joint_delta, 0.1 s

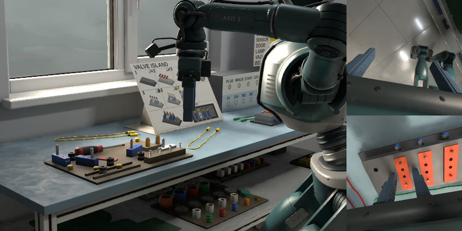R joints 100 124 -97 53 -96 88 149, -22 -786 53, -1 0 -100, 64 77 0, 32. L joints -5 116 21 114 119 -93 30, 348 370 259, 0 0 -100, 0 -100 0, 110. Torso joints 299. Base. Camera 300 1456 475, 7 -98 -21, -100 -8 1

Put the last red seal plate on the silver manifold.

R485502532505495520496500 L500500500499500499500500 B500500500
